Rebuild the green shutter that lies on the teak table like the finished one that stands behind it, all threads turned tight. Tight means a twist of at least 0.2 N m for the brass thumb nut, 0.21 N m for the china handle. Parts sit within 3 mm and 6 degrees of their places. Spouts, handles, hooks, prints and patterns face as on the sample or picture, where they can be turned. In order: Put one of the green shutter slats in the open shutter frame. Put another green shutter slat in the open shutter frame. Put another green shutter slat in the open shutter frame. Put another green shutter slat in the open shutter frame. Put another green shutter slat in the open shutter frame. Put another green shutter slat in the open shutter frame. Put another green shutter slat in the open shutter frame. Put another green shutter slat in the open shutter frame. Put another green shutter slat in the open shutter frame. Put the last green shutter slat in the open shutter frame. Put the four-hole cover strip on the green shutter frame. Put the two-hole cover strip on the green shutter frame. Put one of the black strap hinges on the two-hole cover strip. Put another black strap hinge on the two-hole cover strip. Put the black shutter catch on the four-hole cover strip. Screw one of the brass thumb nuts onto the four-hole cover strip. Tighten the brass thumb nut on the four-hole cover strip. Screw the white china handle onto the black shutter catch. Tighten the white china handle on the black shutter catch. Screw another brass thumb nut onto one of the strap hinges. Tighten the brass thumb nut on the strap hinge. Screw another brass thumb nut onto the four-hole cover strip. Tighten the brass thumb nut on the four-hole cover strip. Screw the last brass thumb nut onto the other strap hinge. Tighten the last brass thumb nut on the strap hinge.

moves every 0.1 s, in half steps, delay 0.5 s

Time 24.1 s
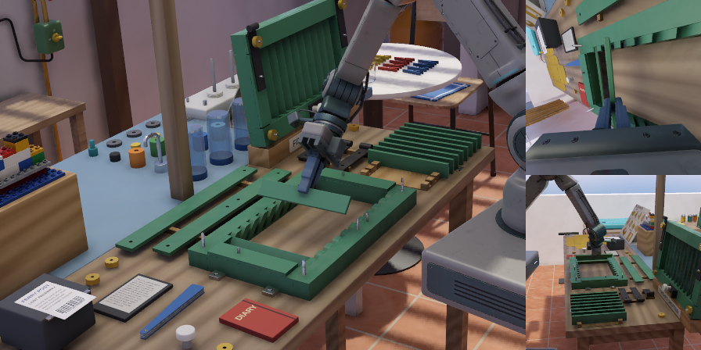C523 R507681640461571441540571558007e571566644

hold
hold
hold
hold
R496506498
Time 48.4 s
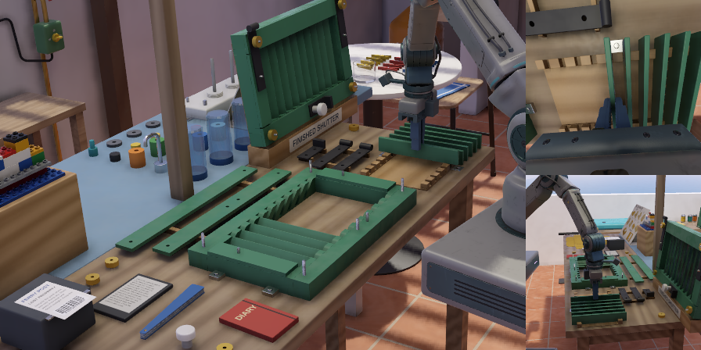C523 R578692727500600500556500583007e579575660

R408498397471500521500
R410498399471500521500
R411498398472500519500
R411496398472500519500
R408496397470500520500
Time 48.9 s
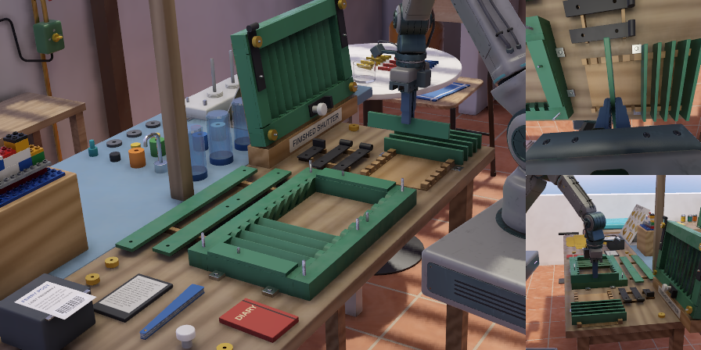C523 R569674716494599490556512582007e580565650

R410496399471500521500
R410496399471500521500e481504493
R412498402473500520500
R422520410475500517500
R437544426479500512500
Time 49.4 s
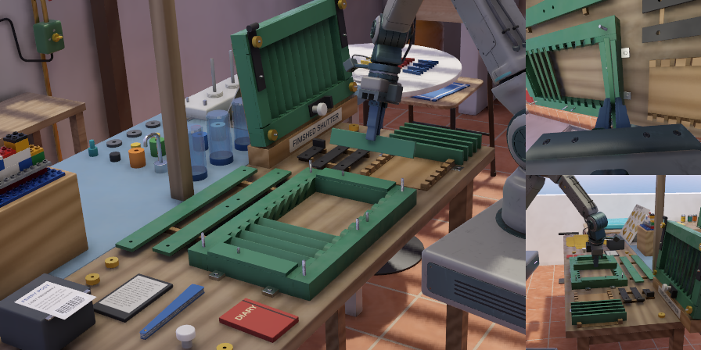C523 R546673689477591466551541576007e579562645

R454560444486498504500
R467560457493496500500
R475550466498494497500
R482538473498494497500
R490520485
